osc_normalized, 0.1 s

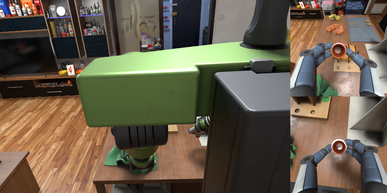R 508 -34 941, 61 7 -79, 19 -98 6, 29, tips 0 -23 145, 12 23 146, -12 23 146. L 687 213 1143, 86 4 -51, -1 -100 -9, 30, tips 0 24 146, 12 -23 146, -12 -22 146. Base. Camera -288 182 1552, 89 5 -44, 3 -100 -6

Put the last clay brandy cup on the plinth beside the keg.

[0.000, 0.000, 0.000, 0.000, 0.000, 0.000, 0.78, 0.000, 0.000, 0.000, 0.000, 0.000, 0.000, 0.000, 0.000, 0.000, -0.009, 0.004, -0.112, -0.012, 0.057, 0.007, 0.77, 0.000, 0.000, 0.000, 0.000, 0.000, 0.000, 0.000, 0.000, 0.000, 0.000, 0.000, 0.000]
